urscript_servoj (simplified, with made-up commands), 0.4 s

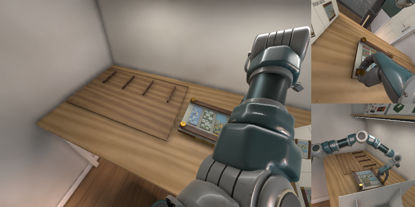R joints -47 118 -63 56 19 93 -9, 137 -656 67, -1 1 -100, -17 99 1, 18, tips 15 30 124, 24 63 125, 6 64 125, -10 40 63, -21 39 56. Torso joints 635. Base. Head -38 46. Camera 116 -56 557, 55 -42 -72, -61 -79 0
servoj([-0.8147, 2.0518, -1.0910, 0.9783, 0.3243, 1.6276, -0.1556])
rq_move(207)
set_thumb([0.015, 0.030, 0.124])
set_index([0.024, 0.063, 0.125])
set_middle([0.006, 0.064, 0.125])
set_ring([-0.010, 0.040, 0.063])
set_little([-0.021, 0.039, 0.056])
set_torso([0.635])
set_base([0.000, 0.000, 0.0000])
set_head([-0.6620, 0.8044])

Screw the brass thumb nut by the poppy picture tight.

servoj([-0.6096, 2.0404, -1.3980, 1.1632, 0.8690, 1.5075, 0.3985])
rq_move(248)
set_thumb([0.017, 0.043, 0.120])
set_index([0.023, 0.057, 0.123])
set_middle([0.005, 0.059, 0.122])
set_ring([-0.010, 0.040, 0.059])
set_little([-0.021, 0.040, 0.053])
set_base([0.000, 0.000, 0.0004])
